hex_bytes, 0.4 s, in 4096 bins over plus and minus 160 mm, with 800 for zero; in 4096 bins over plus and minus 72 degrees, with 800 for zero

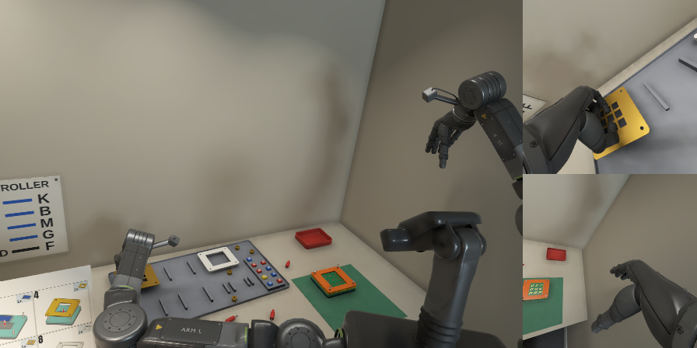R 498 305 945, 0 100 0, 14 0 99, 96, tips 15 -12 123, 21 106 124, 4 106 125, -13 107 122, -28 104 102. L -301 781 930, 0 100 0, 51 0 -86, 10, tips 17 -29 107, 18 -63 108, 6 -45 63, -10 -41 57, -22 -41 51. Base. Camera 1599, 4 39 92, 99 -10 0

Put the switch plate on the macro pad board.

8008008008008008000008008008008008008008008008008008008008008008009CA8DA5CA800800800FFF8008008008008008008008008008057EA7F87FA7EF7F2800800800
